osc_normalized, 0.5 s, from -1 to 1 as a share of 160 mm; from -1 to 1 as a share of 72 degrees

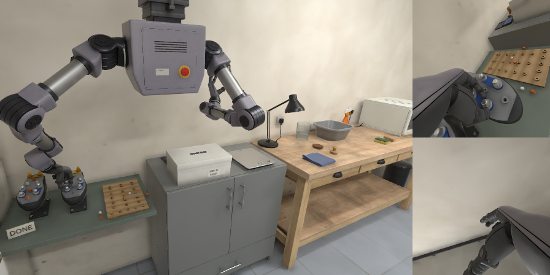R 237 -423 664, 2 -73 68, 82 40 41, 96, tips 15 -12 123, 26 105 124, 5 106 125, -16 106 122, -40 102 103. L 191 442 188, -1 0 -100, -85 53 1, 11, tips 15 -28 124, 22 -65 125, 5 -43 74, -11 -40 66, -27 -38 59. Base. Camera -971 302 813, 83 -43 -34, -45 -89 3

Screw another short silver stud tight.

[0.000, 0.000, 0.000, 0.000, 0.000, 0.000, -1.00, 0.000, 0.000, 0.000, 0.000, 0.000, 0.000, 0.000, 0.000, 0.000, 0.000, 0.000, 0.000, 0.000, 0.000, 0.000, -0.006, 0.008, 0.006, -0.001, -0.002, 0.440, 0.76, 0.000, 0.000, 0.000, 0.000, 0.000, 0.000, 0.000, 0.000, 0.000, 0.000, 0.000, 0.000, 0.000, 0.000, 0.000, 0.000, 0.000, 0.000]
